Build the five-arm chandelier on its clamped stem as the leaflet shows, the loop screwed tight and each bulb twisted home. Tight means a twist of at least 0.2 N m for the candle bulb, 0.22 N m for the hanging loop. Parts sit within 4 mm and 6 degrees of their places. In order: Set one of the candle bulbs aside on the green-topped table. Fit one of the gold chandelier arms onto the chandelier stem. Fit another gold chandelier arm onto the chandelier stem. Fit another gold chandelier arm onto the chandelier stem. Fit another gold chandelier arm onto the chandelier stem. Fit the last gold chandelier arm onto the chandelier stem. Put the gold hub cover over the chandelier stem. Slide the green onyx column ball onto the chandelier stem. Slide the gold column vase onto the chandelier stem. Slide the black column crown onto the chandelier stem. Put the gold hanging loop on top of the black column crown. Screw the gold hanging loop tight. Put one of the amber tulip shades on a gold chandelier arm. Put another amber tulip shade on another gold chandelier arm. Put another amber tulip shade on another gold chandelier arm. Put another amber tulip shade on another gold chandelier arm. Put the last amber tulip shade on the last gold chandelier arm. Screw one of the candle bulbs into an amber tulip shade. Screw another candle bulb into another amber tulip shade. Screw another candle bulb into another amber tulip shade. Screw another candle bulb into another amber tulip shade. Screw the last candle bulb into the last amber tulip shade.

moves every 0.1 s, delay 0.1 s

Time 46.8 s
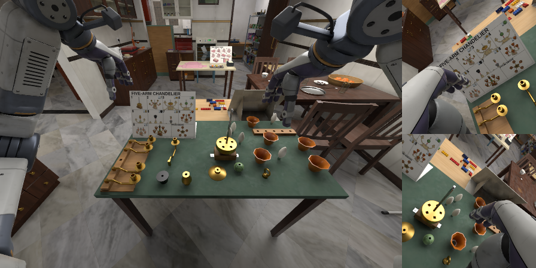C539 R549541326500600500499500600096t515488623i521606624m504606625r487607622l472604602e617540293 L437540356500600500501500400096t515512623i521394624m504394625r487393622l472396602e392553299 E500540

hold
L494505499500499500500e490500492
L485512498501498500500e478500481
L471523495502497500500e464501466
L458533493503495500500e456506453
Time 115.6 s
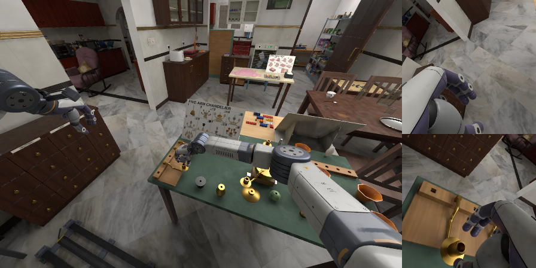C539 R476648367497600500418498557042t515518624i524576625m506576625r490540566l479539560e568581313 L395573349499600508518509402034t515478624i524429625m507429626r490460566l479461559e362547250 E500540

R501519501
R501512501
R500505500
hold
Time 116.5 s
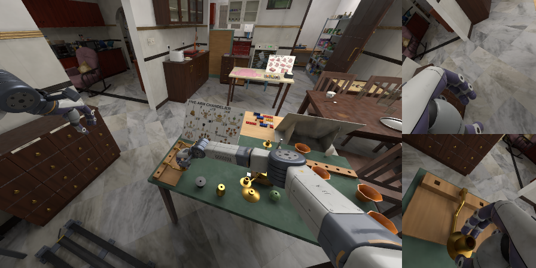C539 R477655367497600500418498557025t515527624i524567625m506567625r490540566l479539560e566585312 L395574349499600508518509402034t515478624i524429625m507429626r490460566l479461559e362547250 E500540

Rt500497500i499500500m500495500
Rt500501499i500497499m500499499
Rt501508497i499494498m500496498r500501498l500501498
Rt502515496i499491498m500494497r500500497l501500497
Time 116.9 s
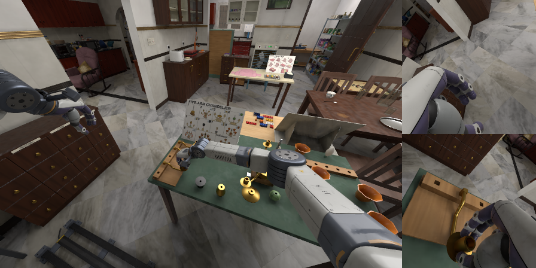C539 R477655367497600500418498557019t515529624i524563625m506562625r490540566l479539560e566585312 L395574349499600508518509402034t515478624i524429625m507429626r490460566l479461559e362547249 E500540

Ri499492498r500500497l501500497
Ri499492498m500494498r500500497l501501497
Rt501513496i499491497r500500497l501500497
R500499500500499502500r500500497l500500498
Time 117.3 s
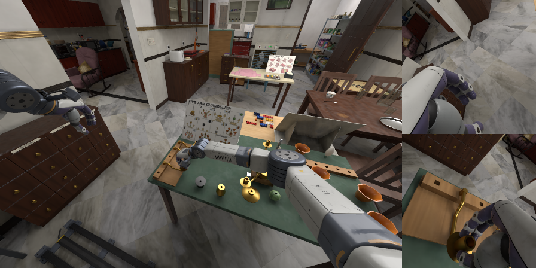C539 R477655367497600500418498557016t515530624i524562626m506561625r490540562l479540556e566585312 L395573349499600508518509402034t515478624i524429625m507429626r490460566l479461559e362547250 E500540

R501497500501499503500t501514496i498491497m500494497r500500497l500500498
R501494500502500504500l500500498
R501491500502500504500t501515496m500493497r500501498l500501498
R501488499501500504500t502515496
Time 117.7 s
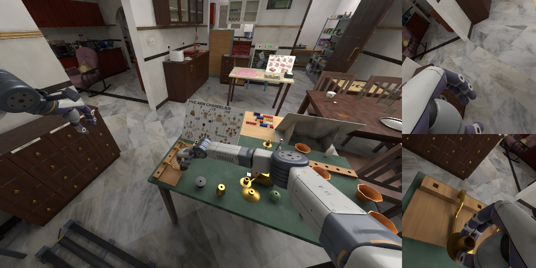C539 R477653367492600502418492557016t515530624i524562625m506561625r491540558l479540553e569585311 L395573349499600508518509402034t515478624i524429625m507429626r490460566l479461559e362547249 E500540

R500487500
R500488500r499501499l500501499
R500492500
R500496500
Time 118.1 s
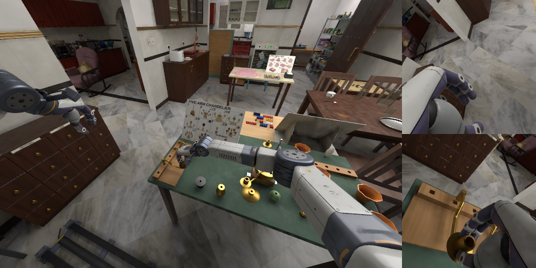C539 R477648367491600503418491557016t515531624i524562625m506561625r490541557l478541551e571584312 L395574349499600508518509402034t515478624i524429625m507429626r490460566l479461559e362547249 E500540

Ri499490497r500501499l500501499
hold
hold
R500495500
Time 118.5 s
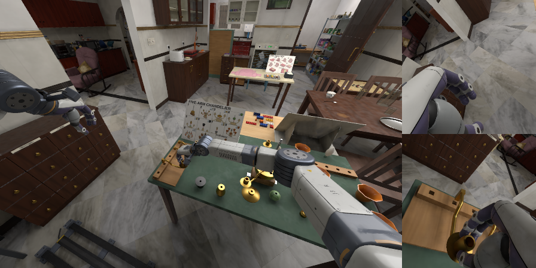C539 R477648367491600503418491557016t515531624i525562626m506561625r490542556l478542551e571584312 L395573349499600508518509402034t515478624i524429625m507429626r490460566l479461559e362547249 E500540

R502490498
R512484489
R524481477500499500500
R535479466500498500500e549487490
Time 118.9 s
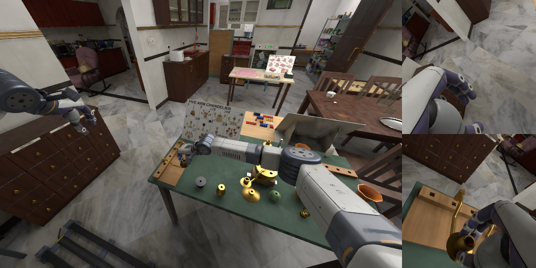C539 R482642362491600503418491556016t515531624i525562626m506561625r490542556l478542551e579581311 L395574349499600508518508402034t515478624i524429625m507429626r490460566l479461559e362547249 E500540

R542479459499497500500e554485485
R544480456499497499500
R544482456499497499500
R544481456499497499500
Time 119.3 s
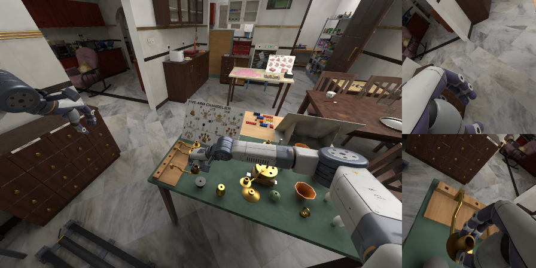C539 R497635347491600503416491553016t515531624i525562626m506561625r490542556l478542551e595577306 L395573349499600508518509402034t515478624i524429625m507429626r490460566l479461559e362547249 E500540

R544481458499497499500
R544481458499496499500
R545482459498496499500
R547484464498497499500e541479457
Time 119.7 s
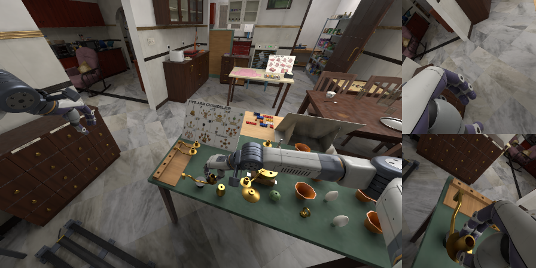C539 R518626327493600502413493549016t515531624i525562626m506561625r490542556l478542551e621569288 L395573349499600508518509402034t515478624i524429625m507429626r490460566l479461559e362547249 E500540

R550487469499497499500t503515495i497490496m499494498r500501500e538478452
R553490475499497499500
R556493480499497499500
R560496486499497499500
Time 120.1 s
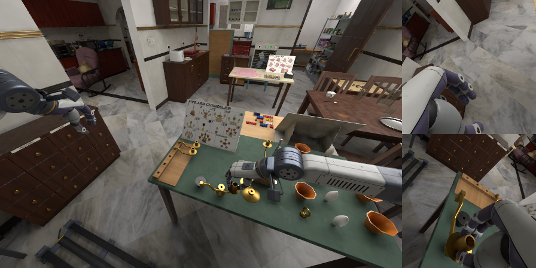C539 R537622317494600501412494546016t516531624i524563625m506561625r490543556l478542551e633563272 L395573349499600508518509402034t515478624i524429625m507429626r490460566l479461559e362547249 E500540

R563498491499497499500
R565499494499497499500
R565499496499497499500
R564500496499497499500
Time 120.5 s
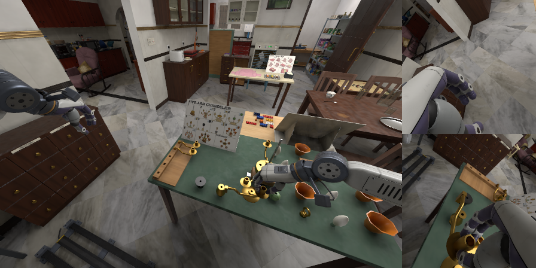C539 R567621313495600500409496542016t516531624i524563625m505561625r490543556l478542551e642556243 L395573349499600508518509402034t515478624i524429625m507429626r490460566l479461559e362547250 E500540

R564500497499497499500
R562501499499497499500t501514496i498488497
R560501504499497499500
R554502513500497499500
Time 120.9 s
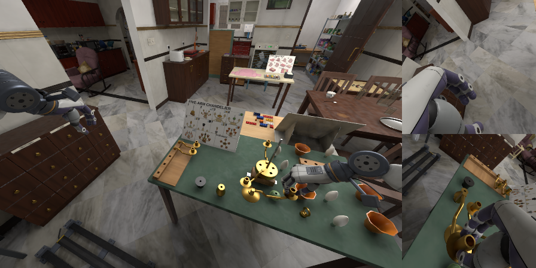C539 R590621313496600499408497539016t516531624i524563626m505560625r490543556l478542551e643554233 L395573349499600509518509402034t515478624i524429625m507429626r490460566l479461559e362547250 E500540

R551502521500497499500
R544504531499497499500
R539505540499497499500
R534505548500497498500e495509549
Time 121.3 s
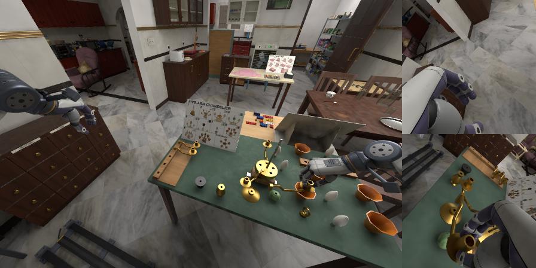C539 R611622323497600499406497535016t515531624i523563626m505560625r490543556l478542551e642555238 L395573349499600508518509402034t515478624i524429625m507429626r490460566l479461559e362547250 E500540

R531506553500498498500
R528505554500498498500
R526506551500497499500
R522504544500498499500
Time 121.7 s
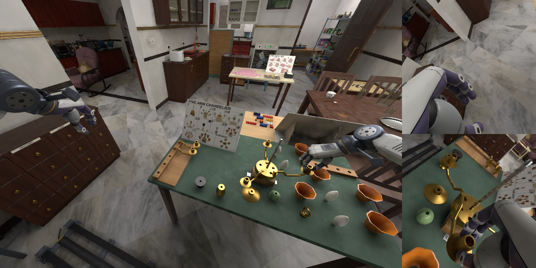C539 R625625347498600498405498531016t515531624i523563626m505560625r490543556l478542551e636561266 L395573349498600508518509402034t515478624i524429625m507429626r490460566l479461559e362547250 E500540

R517504535500499498500
R510502521500499498500
R504500509t500514496i498489496m501495499
hold
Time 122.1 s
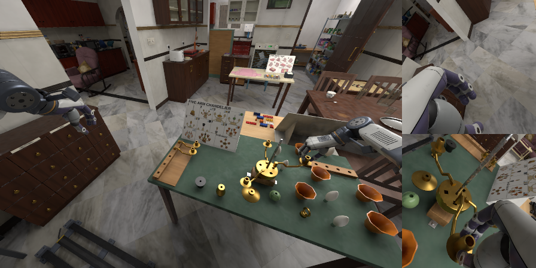C540 R631626356499600498404499529016t515531624i523563626m506561625r490543556l478542551e628563280 L395573349499600508518508402034t515478624i524429625m507429626r490460566l479461559e362547249 E500540

hold
R501503500500500501500
R501505501500499503500
R502507501500499505500
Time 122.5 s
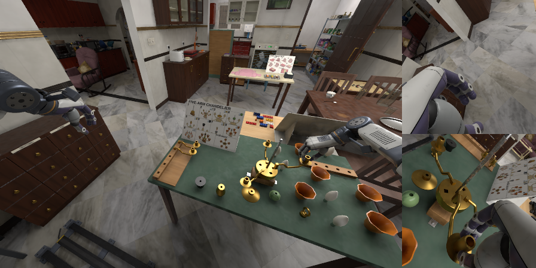C539 R631627357497600498404498528016t514531624i523562626m507561626r490543556l478542551e627564281 L395573349499600508518509402034t515478624i524429625m507429626r490460566l479461559e362547250 E500540

R502506501500499504500
R501506500500499503500
R500506500
R500505500
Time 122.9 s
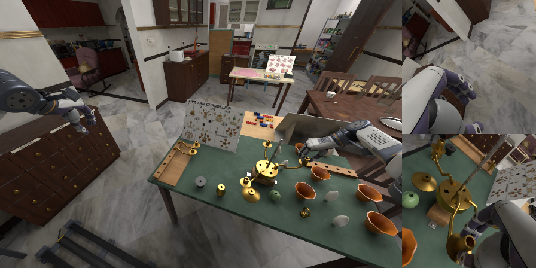C539 R631629357493600498404494527016t514531624i523562626m507561626r490543556l478542551e624566284 L395573349499600508518509402034t515478624i524429625m507429626r490460566l479461559e362547249 E500540

R500503501
R499501500
R498501499t503515496m499494497
R499501500
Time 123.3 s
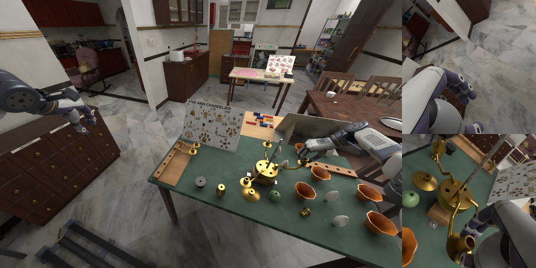C539 R631631357493600498404494527016t514530624i523562626m506561626r490543556l478542551e623568285 L395573349499600508518509402034t515478624i524429625m507429626r490460566l479461559e362547249 E500540

R500501501
R499502501
hold
hold
